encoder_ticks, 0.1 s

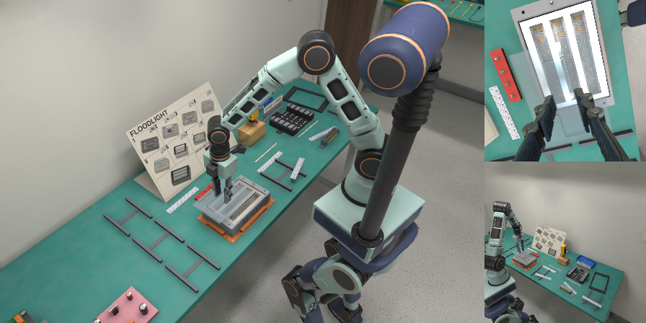R joints -29 30 17 110 -13 41 -47, 366 314 119, 0 1 -100, -98 -18 0, 33. Torso joints 369. Base. Camera -361 816 1112, 56 -46 -69, -64 -77 -1
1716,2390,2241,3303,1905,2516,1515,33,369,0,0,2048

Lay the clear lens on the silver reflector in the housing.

1752,2375,2234,3377,1898,2461,1488,0,369,0,0,2048
